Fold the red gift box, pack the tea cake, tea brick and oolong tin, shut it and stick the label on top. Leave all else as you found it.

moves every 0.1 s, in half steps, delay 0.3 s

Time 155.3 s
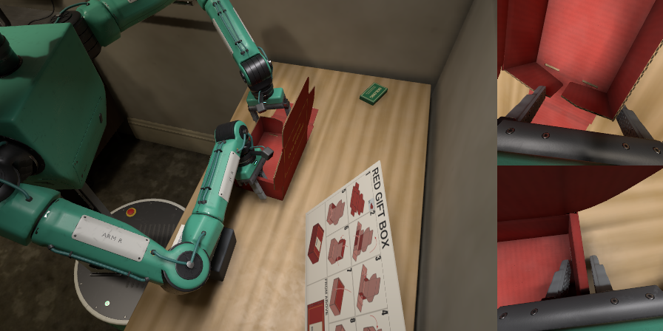C553 R496722390538587469463484408030e452680317 L506714450523597495405524522101e448623526

R503496501512500490500
R502498499
R501500497502500496500
hold
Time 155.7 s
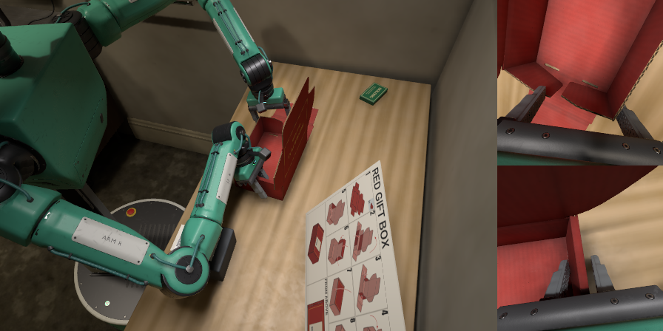C553 R497721390543587476462493408033e450681314 L506714450523597495405524522101e448622526

hold
hold
R499500498
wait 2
R498502494488500503492
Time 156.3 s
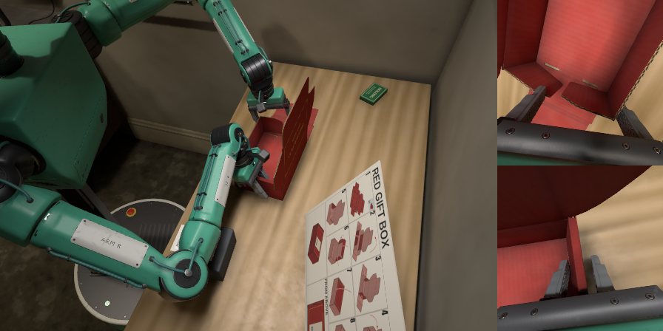C553 R497720390544587477462495408033e450681313 L506714450523597495405524522101e448622526

R497504488478500509500e516484525
R496510490483500506500e512488519
R498518494492500503500
R498518497498500501475
hold
